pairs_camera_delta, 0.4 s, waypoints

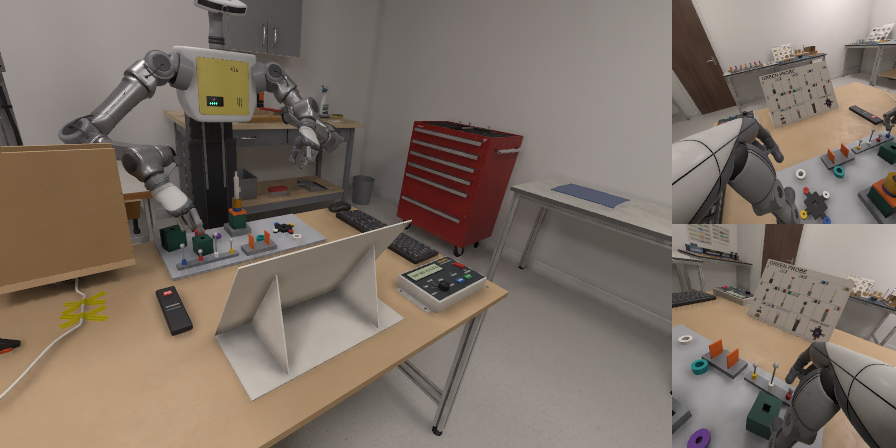R -417 11 972, 16 76 63, 71 36 -61, 33, tips 14 17 124, 16 85 126, 7 47 80, -11 43 71. L -140 -208 1173, -41 90 15, -60 -39 70, 23, tips 15 -23 122, 17 -78 124, 7 -47 80, -11 -43 71. Base. Camera 557, 10 -90 -42

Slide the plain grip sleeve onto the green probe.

R: position x=+9 y=+42 z=+35 rotation rx=+0.4 ry=+0.2 rz=-0.3 grip=-1 thumb thumb_x=-1 thumb_y=+0 thumb_z=+0 index index_x=+0 index_y=+0 index_z=+0 middle middle_x=+0 middle_y=+0 middle_z=+0 ring ring_x=+0 ring_y=+0 ring_z=+0 | L: position x=+0 y=+0 z=+0 thumb thumb_x=+0 thumb_y=-1 thumb_z=+0 index index_x=+0 index_y=+1 index_z=+0 middle middle_x=+0 middle_y=+0 middle_z=+0 ring ring_x=+0 ring_y=+0 ring_z=+0 | base forward=+0 left=+0 turn_left=+0.0
